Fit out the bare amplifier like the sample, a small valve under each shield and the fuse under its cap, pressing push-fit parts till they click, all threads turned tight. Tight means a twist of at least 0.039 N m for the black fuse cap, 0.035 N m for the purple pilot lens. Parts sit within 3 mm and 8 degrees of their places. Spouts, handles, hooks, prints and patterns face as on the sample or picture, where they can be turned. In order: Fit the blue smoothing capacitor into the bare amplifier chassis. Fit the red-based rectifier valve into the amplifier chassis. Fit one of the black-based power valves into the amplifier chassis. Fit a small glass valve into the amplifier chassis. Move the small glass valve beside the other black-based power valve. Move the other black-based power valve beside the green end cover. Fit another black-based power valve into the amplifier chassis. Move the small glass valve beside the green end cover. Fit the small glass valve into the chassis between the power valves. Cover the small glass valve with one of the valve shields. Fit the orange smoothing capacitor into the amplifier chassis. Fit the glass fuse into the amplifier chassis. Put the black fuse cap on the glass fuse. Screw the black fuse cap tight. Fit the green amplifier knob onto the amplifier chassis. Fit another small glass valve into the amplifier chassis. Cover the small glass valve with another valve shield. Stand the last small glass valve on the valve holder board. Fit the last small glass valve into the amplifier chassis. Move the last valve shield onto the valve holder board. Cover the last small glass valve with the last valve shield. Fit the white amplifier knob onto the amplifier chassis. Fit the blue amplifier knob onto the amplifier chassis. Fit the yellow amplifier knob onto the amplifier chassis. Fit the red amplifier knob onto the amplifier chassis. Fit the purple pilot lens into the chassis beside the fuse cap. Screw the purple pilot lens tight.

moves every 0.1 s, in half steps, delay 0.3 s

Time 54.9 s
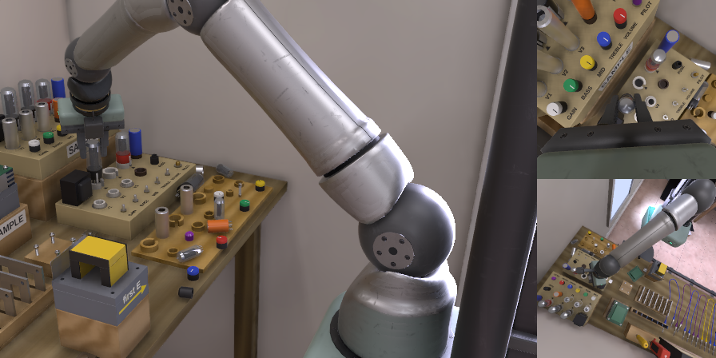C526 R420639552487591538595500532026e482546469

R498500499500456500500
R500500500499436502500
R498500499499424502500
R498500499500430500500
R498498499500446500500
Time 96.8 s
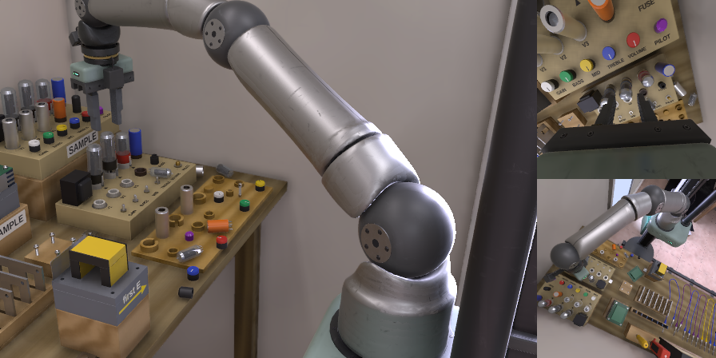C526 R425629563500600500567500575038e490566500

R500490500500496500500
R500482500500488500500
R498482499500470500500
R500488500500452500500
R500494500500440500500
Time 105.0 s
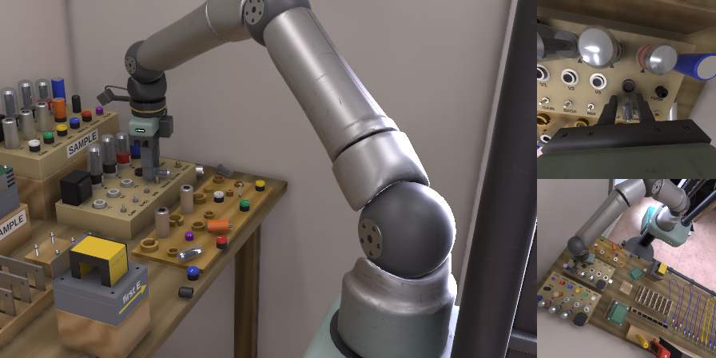C526 R445655563500600500513500599033e505560505

hold
R500498500
R500488500
R501474498
R503458492500498500500
R503448481500494500500
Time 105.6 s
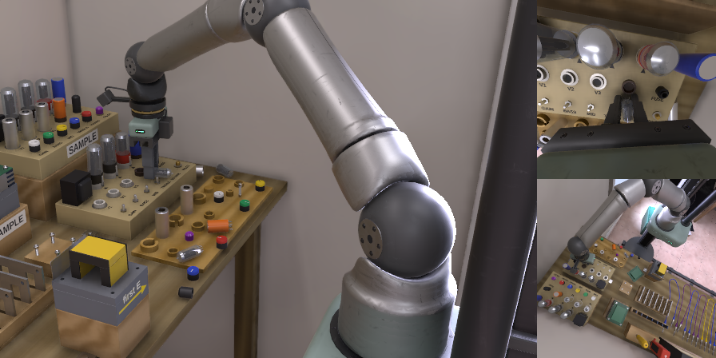C526 R445655563500600500513500599018e505559505

R505460451500484500500
R509480420500474500500
R511492398500468500500
R513498384498464499500
R513500380498464499500
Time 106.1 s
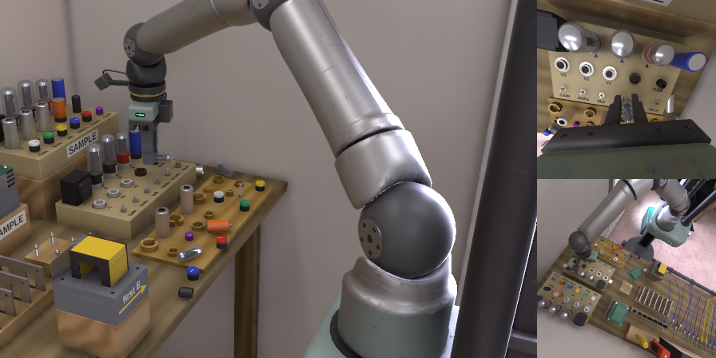C526 R446645555500600500504500600018e509548498

R513500380500464500500e523452453
R513500380500462500500
R515506381498462499500
R514524383498464499500
R513544384498466499500
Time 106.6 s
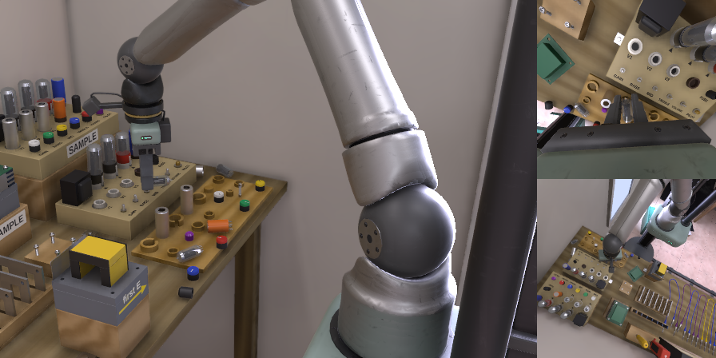C526 R450644523500600501470499596018e515533485

R509562397498468499500
R507572419500474500500
R505558451500486500500
R503536481500494500500
R502518494
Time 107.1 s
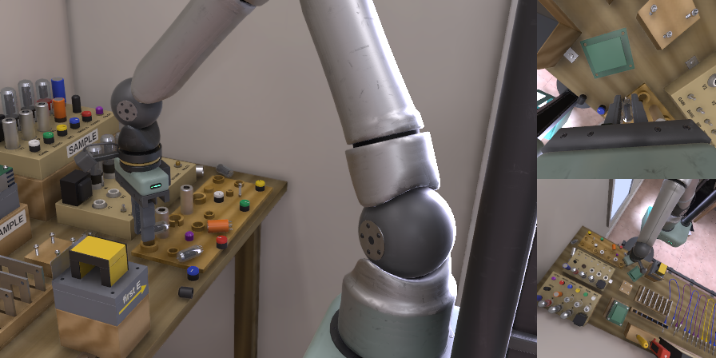C526 R453655493500600500441500581018e511530478

hold
hold
R501498503
R501500503
R500508500
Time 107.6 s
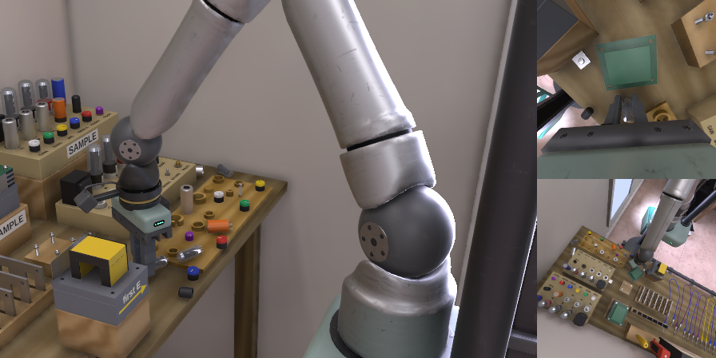C526 R453663488500600500437500578018e508532479

R500514500
R500514500
R500512500
R500510500
hold
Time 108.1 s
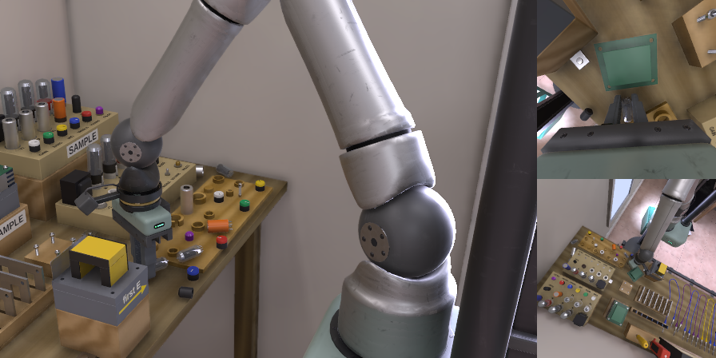C526 R453664488500600500438500578018e506533479

R500502500
hold
hold
R498500499500500500512
hold
hold
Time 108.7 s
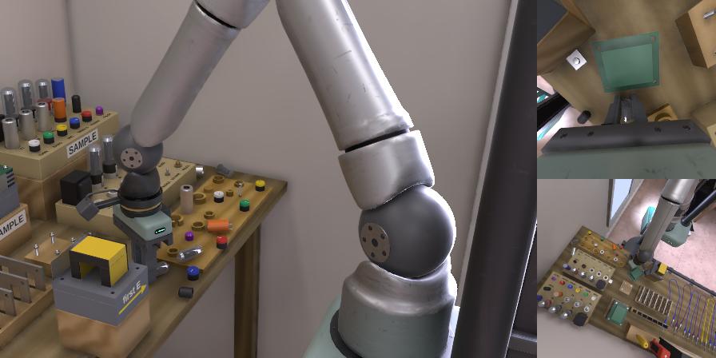C526 R453666488500600500437500578018e506534480

hold
R502494501498500503500
R502480504496500507500
R507466504487500516500
R510456507475500527500e588484533
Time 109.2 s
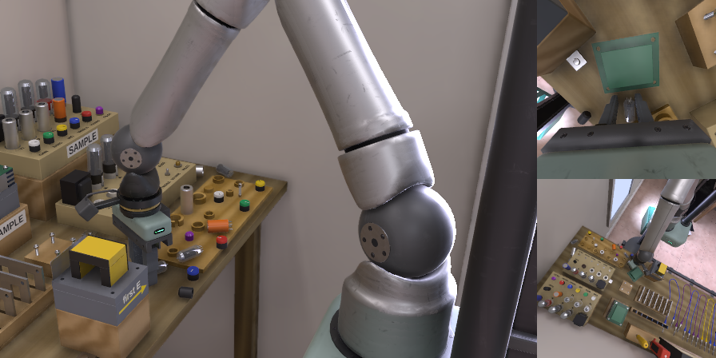C526 R453666488500600500437500578030e506534480

R514456511469500537504e608494546
R516470513465500544500e618518569
R516486513462500544500e622548591
R511500512471500538500e601560584
R507514507482500524500
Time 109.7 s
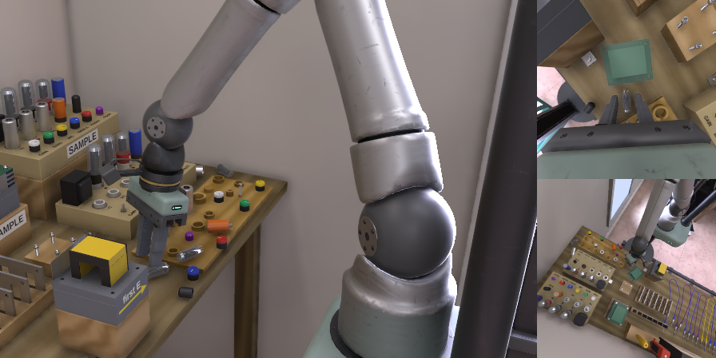C526 R456656490477595481437500578034e530532490

R502516501491500511500
hold
hold
R504510500500502500500
R509520501500504500500
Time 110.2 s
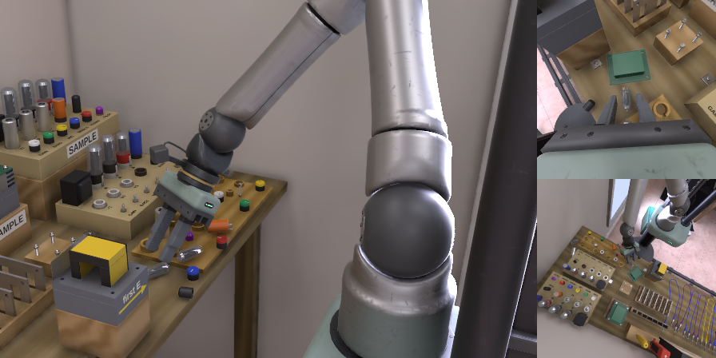C526 R458657492455582464437500578034e545543504

R506526502
R502526501
R500520500
R500514500
R500508500
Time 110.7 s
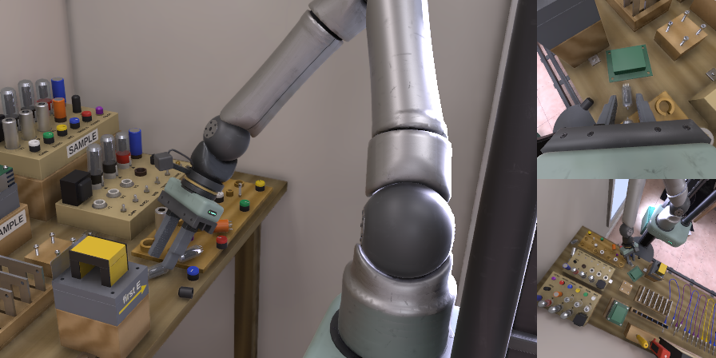C526 R459662492455582465439500579034e545546506

R500502500500500500466
R500500500
hold
hold
R500498500
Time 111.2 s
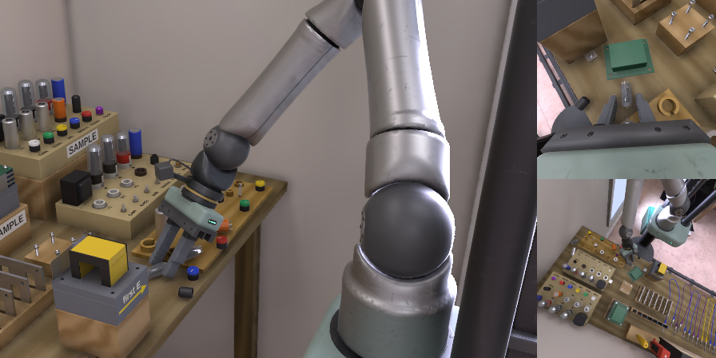C526 R459664492455582465439500579019e544548508

R500490500
R498476503503500499500
R493456519516498498500
R485438538529494495500
R474428559545488489500
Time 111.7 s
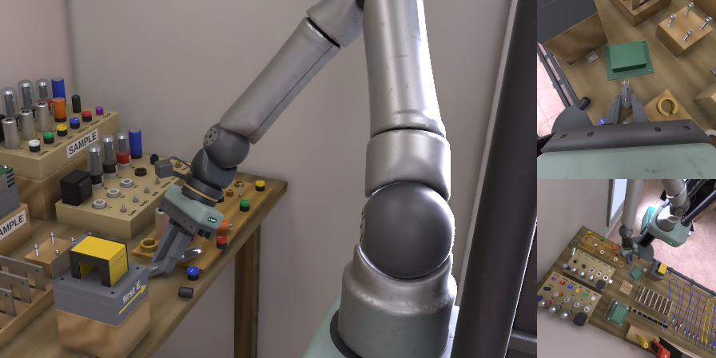C526 R459662493455582466439499579017e545546506

R466426578559484483500
R464424586565482480500
R463426590567482477500
R465444592564482470500e423482427
R466464590562482466500
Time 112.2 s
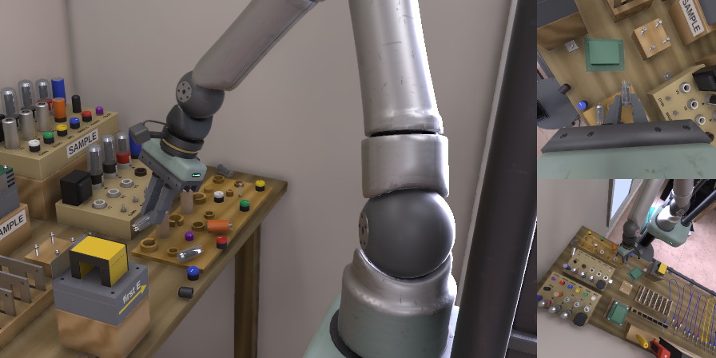C526 R452643510467595501428475565017e530526480

R468480591560482462500
R465490592560482458500
R465502592558484454500
R464510589555486452500
R469526578548490455500
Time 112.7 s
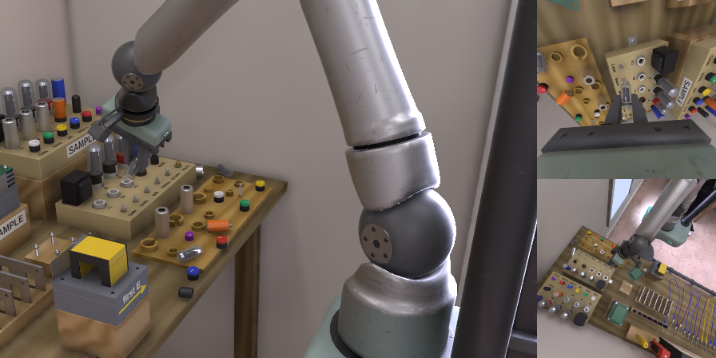C526 R443633534493586550410473534017e508527468

R477544561539494461500
R487544539526496474500
R493534519511498486500
R500520507
R501510503501500498500
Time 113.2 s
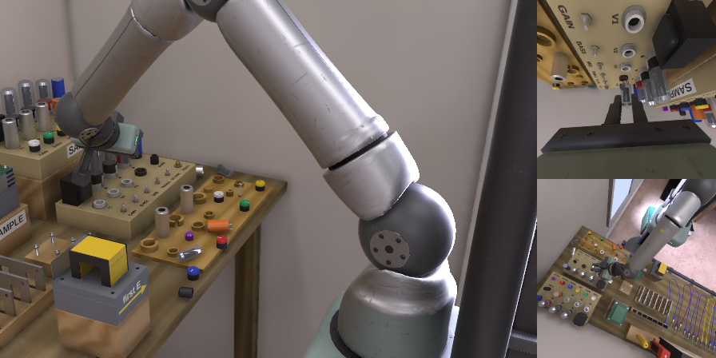C526 R435640553515559579402498520017e483545470

hold
hold
hold
hold
R500508500
R500516500
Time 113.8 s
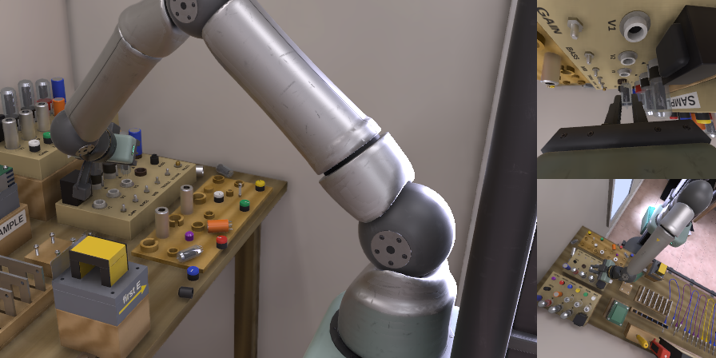C526 R435642554516557580402500520017e481547470

R500518500
R500514500
R500514500
R500516500e499508509
R500522500
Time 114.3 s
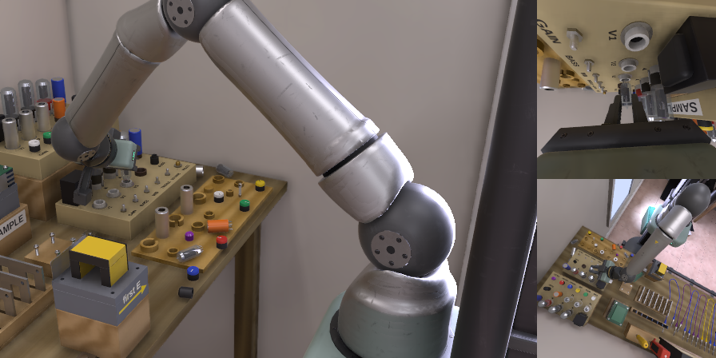C526 R435646554516557580402500520017e480549471

R500526500
R500538500
R500548500
R498504503500500500500
hold
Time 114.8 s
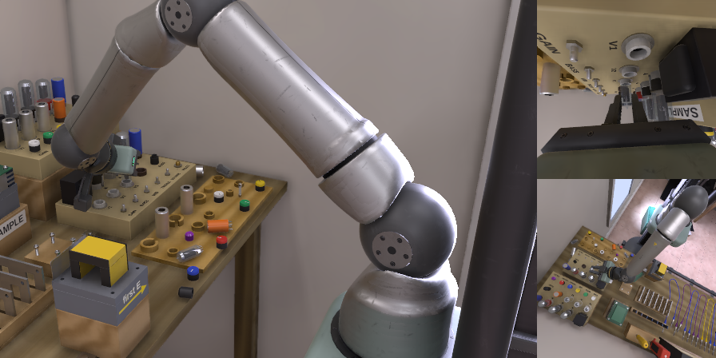C526 R435647553516555582402500520017e478551472

hold
hold
hold
hold
R499502502
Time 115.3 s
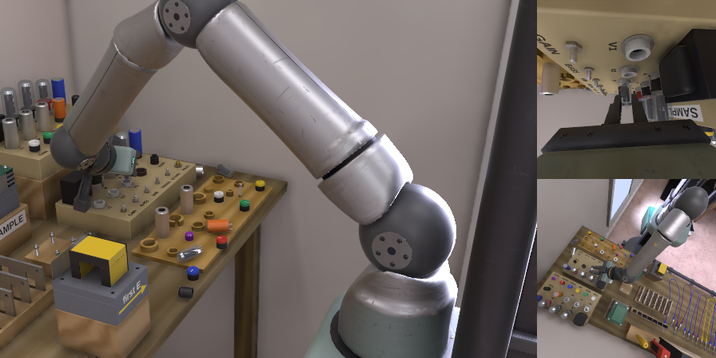C526 R435647553517555582402500520017e479551471

R500500500
R500500500500500500510
hold
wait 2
R500496500
R500486500
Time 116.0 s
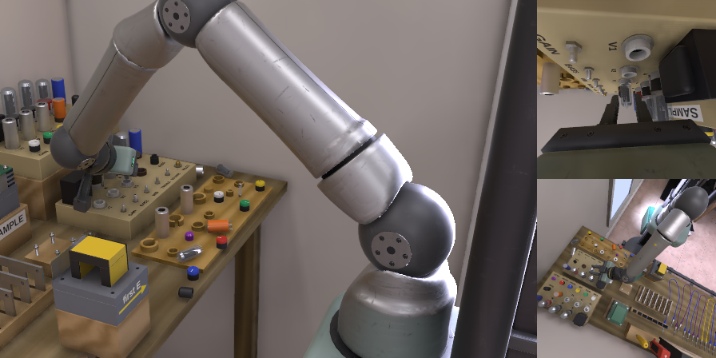C526 R435647553517555582402500520027e479550471

R500472500
R503454499497500501500
R511446498489500502500
R529458492475500505500
R547478485459500509511
R566498478441500510500
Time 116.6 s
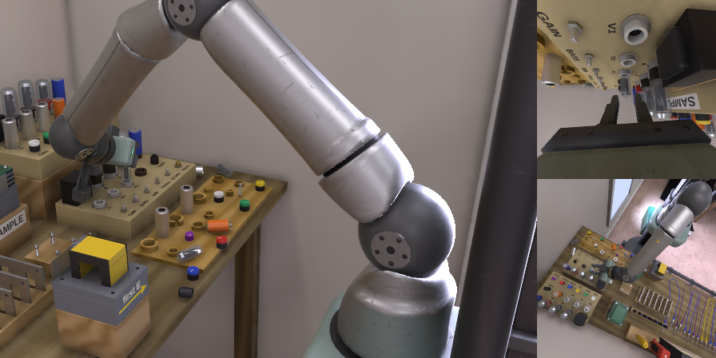C526 R435639553517557581402500520027e484544470

R576510475430500512500
R579518473426500514500
R576526471428500516500
R565542473436500514500e583516575
R550552478450500511500
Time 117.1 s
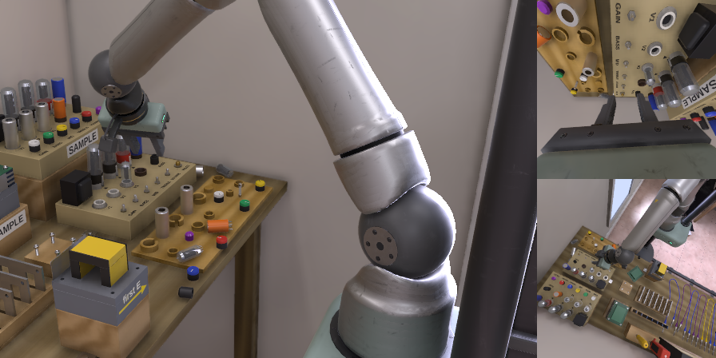C526 R451637548510589544402501520038e509533480

R532546487470500507500
R514530493485500505500
R504514498494500501500
hold
hold
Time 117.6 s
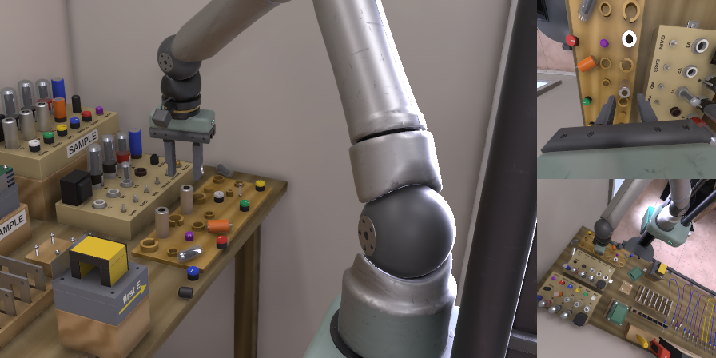C526 R465647542500600502402500520038e523537494

hold
R498510499
R498518499
R498524499
R500526500
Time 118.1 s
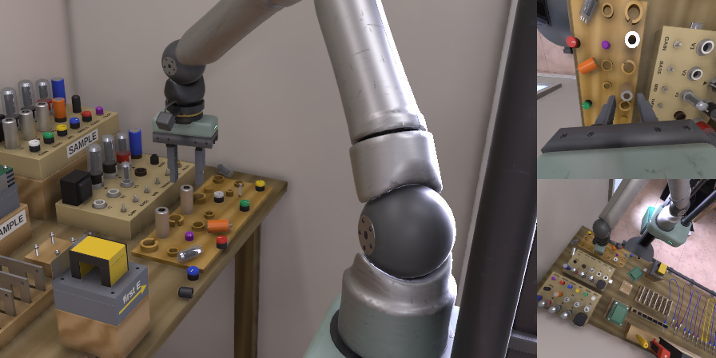C526 R465648542500600500402500520038e522538495

R500526500
R500522500
R500516500
R500512500
hold
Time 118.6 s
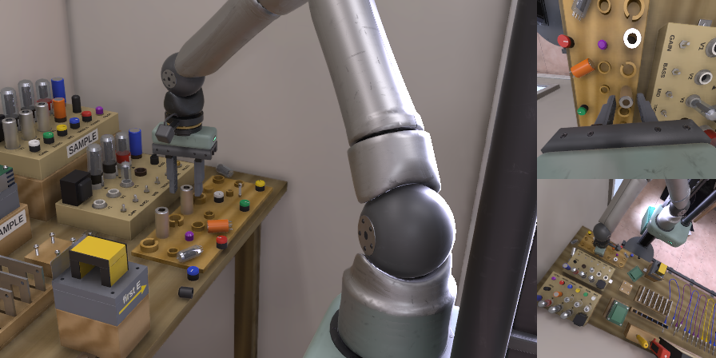C526 R465655542500600500402500520038e521541497

R500502500500500500462
hold
hold
hold
R500498500
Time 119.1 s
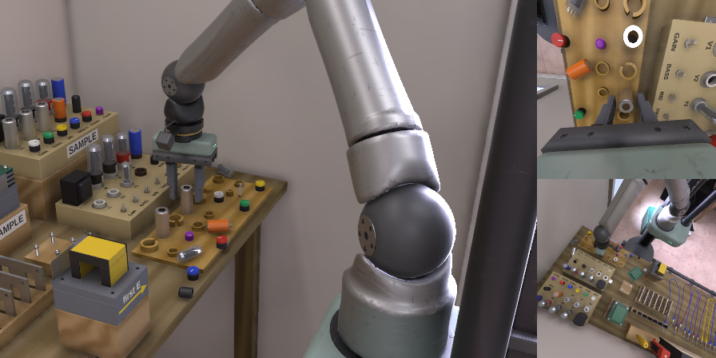C526 R465657542500600500402500520023e520542498

R500490500
R496476502
R481456507
R466438512
R447426520
R429422526
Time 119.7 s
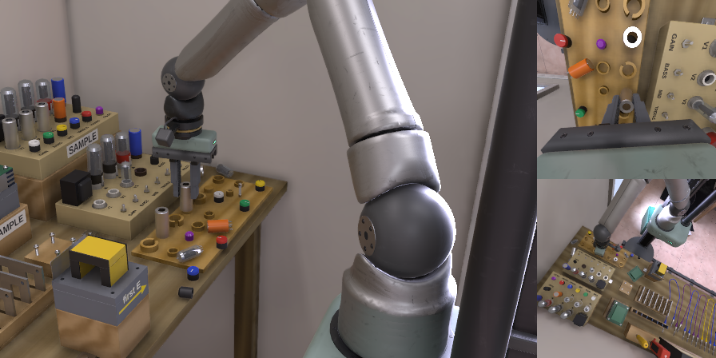C526 R464653542500600500402500520023e521540496

R421428527
R421438527
R428462527
R438486522
R460508514
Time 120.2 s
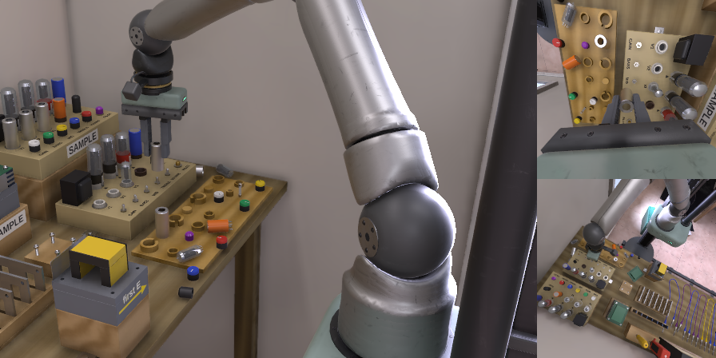C526 R447633549500600500402500520023e512544496

R478518508
R491514503
hold
hold
hold
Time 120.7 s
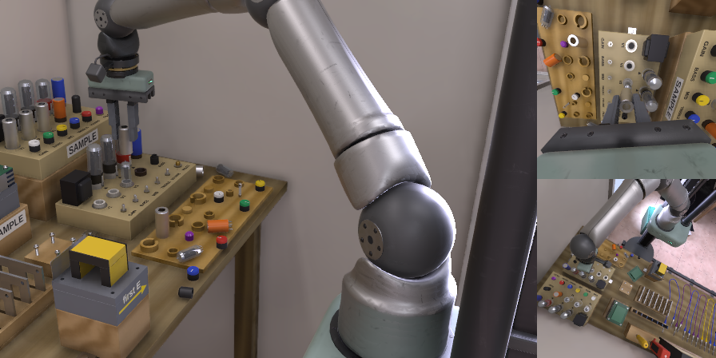C526 R435632553500600500402500520023e504552499

R500506500
R500514500
R501516498
R501514498
R502514501
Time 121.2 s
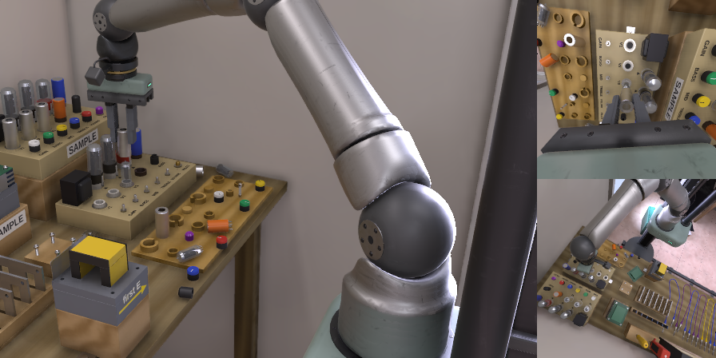C526 R435633553500600500402500520023e504552499

R501516503
R500522500
R500528500
R500530500
R500530500
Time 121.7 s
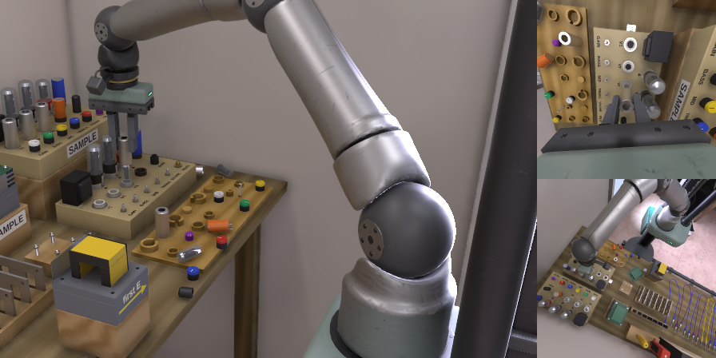C526 R435638553500600500402500520023e504553500

R500530500
R500532500
R500530500
R498530499
R500532500
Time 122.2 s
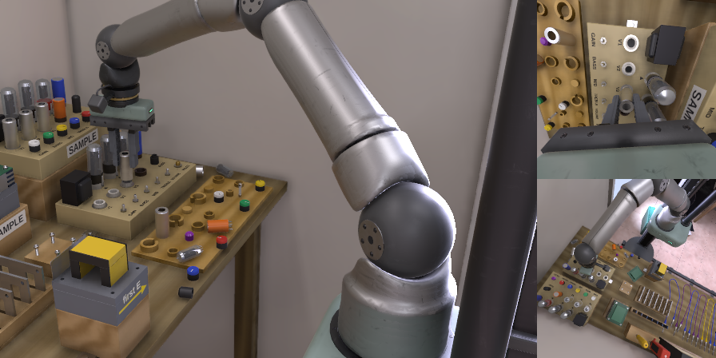C526 R435647553500600500402500520023e503556502

R500544500497500501500
R500546500
hold
R498504503500500500500
hold
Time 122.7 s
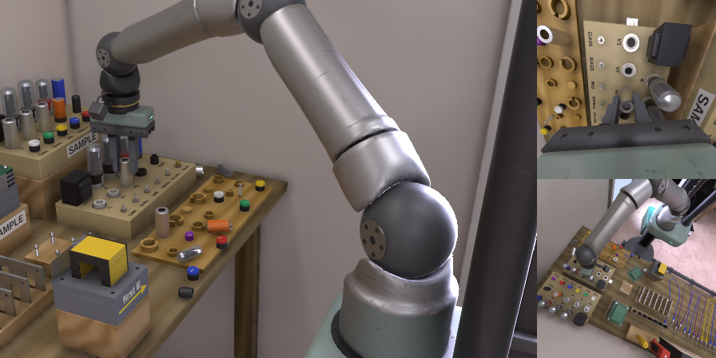C526 R435649553500600500402500520023e502558503

hold
hold
hold
R499502502
hold
R500502500500500500510
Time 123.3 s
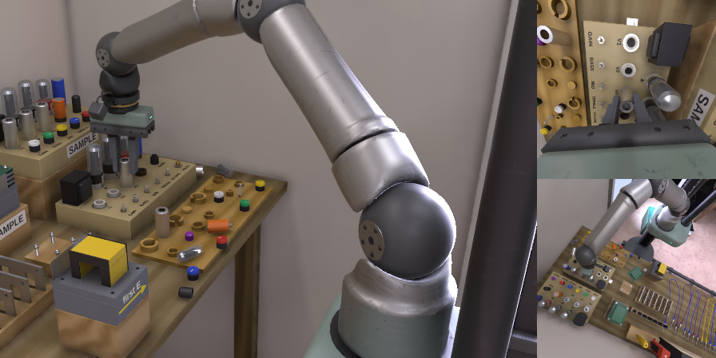C526 R435649553500600500402500520023e502557502

R500502500500500500508
hold
hold
R498496499
R500486500
R500470500
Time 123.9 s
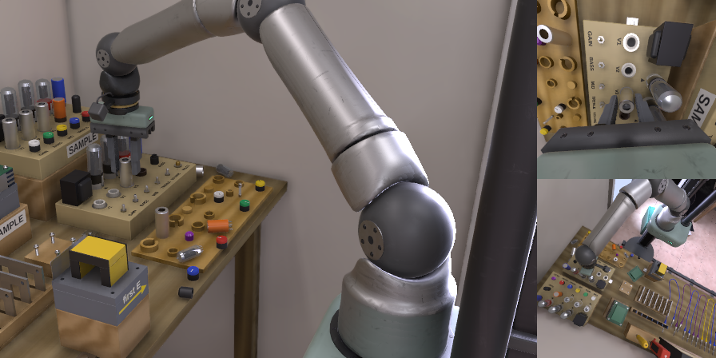C526 R435649553500600500402500520031e502557502

R503448499500502500500
R509434494499508497500
R531440482503522492500
R552458467504538486500
R575478453507556481500
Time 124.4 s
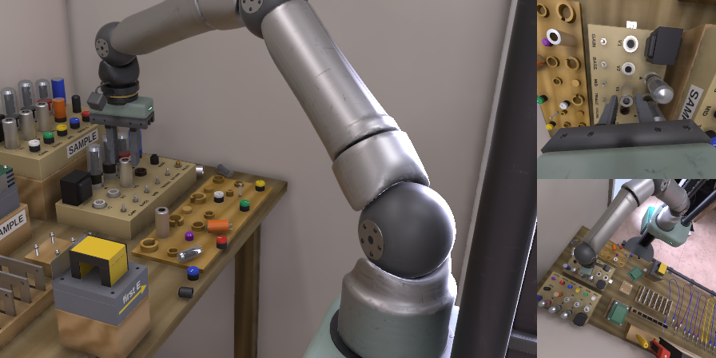C526 R435642553500600500402500520031e503554501

R591494444511568476507
R598508440515572476500
R598522440520572477500
R600546441522572476500
R595566442524568477500
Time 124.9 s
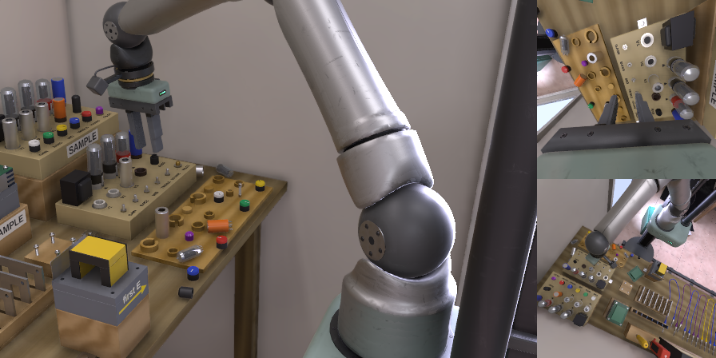C526 R454633541517598503424511564038e508536485

R579576451522556481500
R560572462519542486500
R533556478511524490500
R513534491505510496500
R503516499
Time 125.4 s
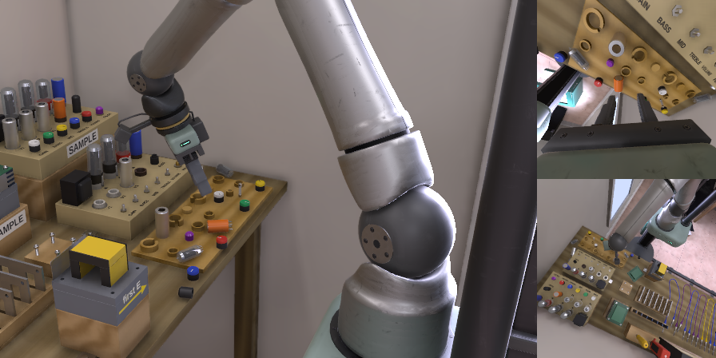C526 R478648526539592507476503597038e504533477

hold
hold
R500508500
R501516498
R501522498
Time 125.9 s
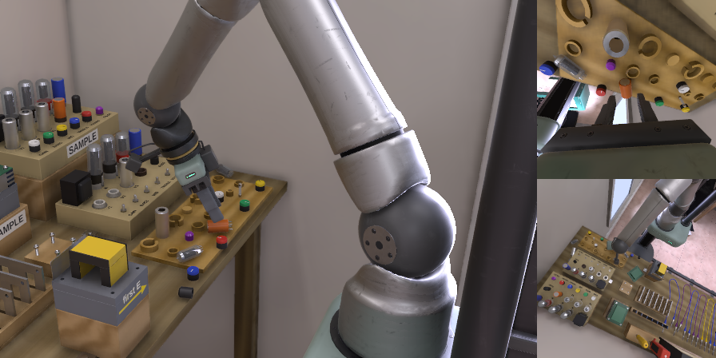C526 R481655524542591507484500599038e502535478

R500522500
R500520500
R500520500
R500516500
R499510502
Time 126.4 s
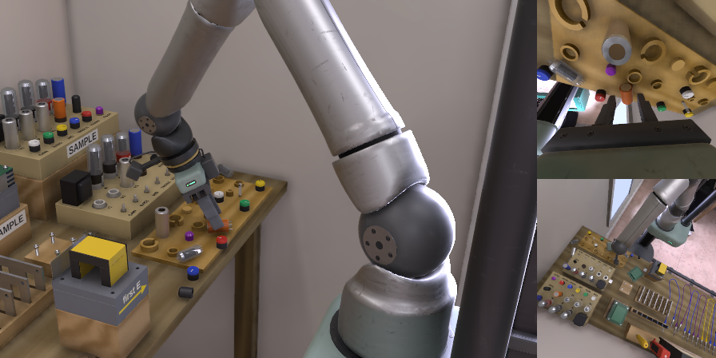C526 R481659524542591507484500599038e500537479

R500504500
R500502500498500499462
hold
R500500500
hold
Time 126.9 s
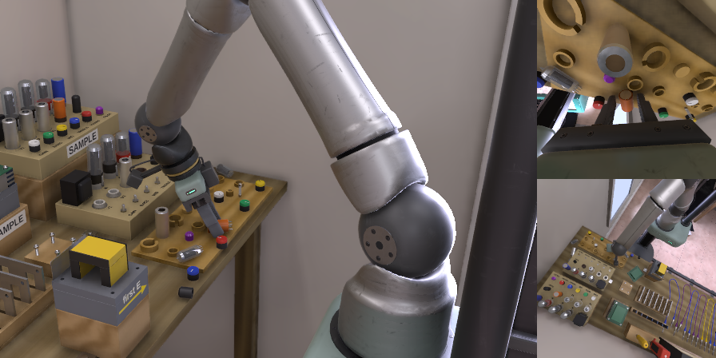C526 R481662524542591507484500599035e498539481

R500498500
R499488502502502501500
R495476504504502505500
R483456515512506515500
R471436531521512526500
R456426546530520538500
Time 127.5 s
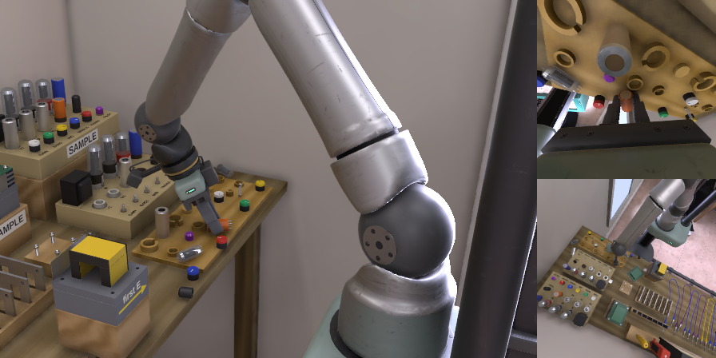C526 R481661524541591507485500599022e500538480

R446430558537524550500
R439446561537526557500
R438462560532526561500
R438480560528524563500
R439492561524524566500
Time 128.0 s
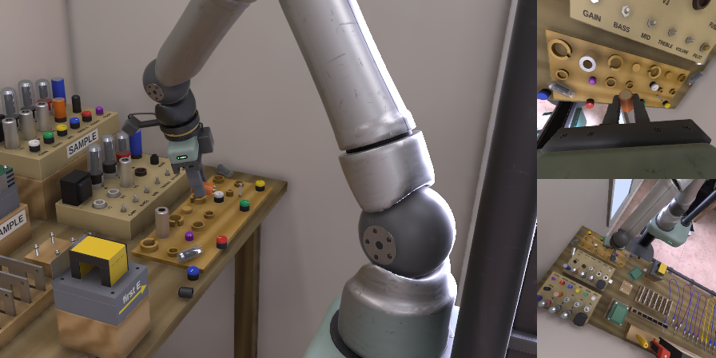C526 R472645534517596524502476597022e508528471

R438494560520522568500
R439494558517518570500
R439494558513516572500e490526548
R443498556508514572500e490538563
R448512547504508564500
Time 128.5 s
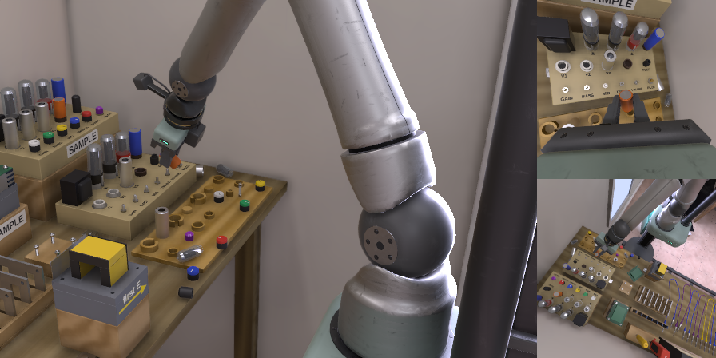C526 R453639552466579551547468582022e509528472

R458526539503504554500
R472530525501502536500
R486528510500502519500
R498516503
hold
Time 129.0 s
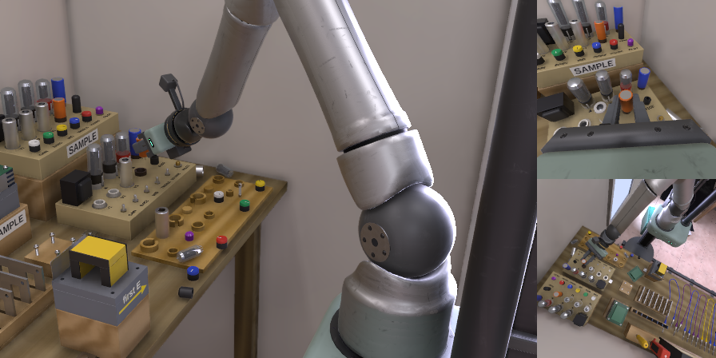C526 R440641565434546559566497575022e507540489

hold
R498500499
hold
hold
R501508498
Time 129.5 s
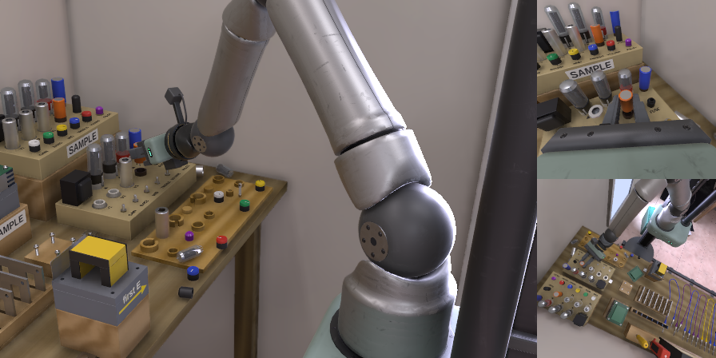C526 R439644566432543560566500575022e506542491

R503514499
R503514499
R500512500
R500514500
R500518500
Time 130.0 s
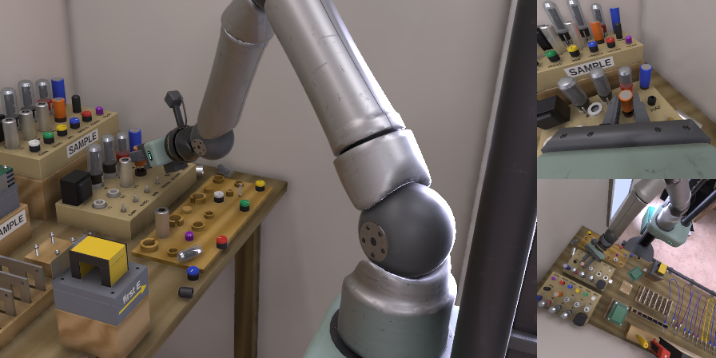C526 R439646566432543560566500575022e505544492

R501526498
R501536498498500496500
R501548498
R500556500
R500552500
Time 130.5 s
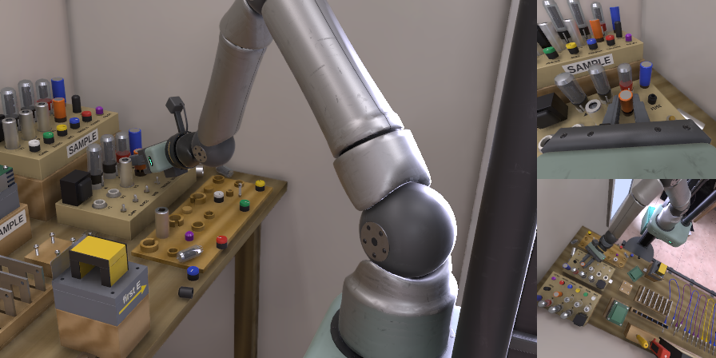C526 R439648566431540561566500575022e504546494

R498504503500500500500
hold
hold
hold
hold
